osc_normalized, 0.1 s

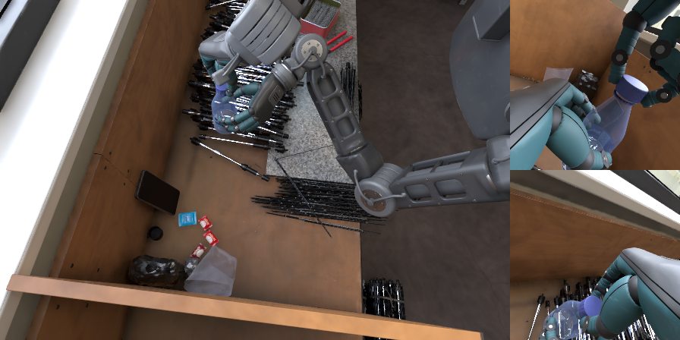R 574 93 292, -1 0 -100, 74 -67 -1, 15, tips 15 24 124, 16 64 125, 7 44 72, -10 41 64. L 575 95 202, 88 5 -47, 5 -100 0, 42, tips 15 -18 124, 21 -74 125, 4 -75 126, -12 -72 122. Base. Camera 468 478 775, 4 -39 -92, -99 -11 0

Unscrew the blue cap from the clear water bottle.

[-0.006, -0.001, -0.001, 0.000, 0.000, 0.097, 0.99, 0.000, 0.000, 0.000, 0.002, -0.008, 0.002, 0.000, 0.001, -0.014, 0.000, 0.000, -0.015, 0.000, 0.000, 0.000, 0.000, 0.000, -0.041, 0.44, 0.000, 0.000, 0.000, 0.000, 0.000, 0.000, 0.000, 0.000, 0.000, 0.000, 0.000, 0.000, 0.000, 0.000, 0.000]
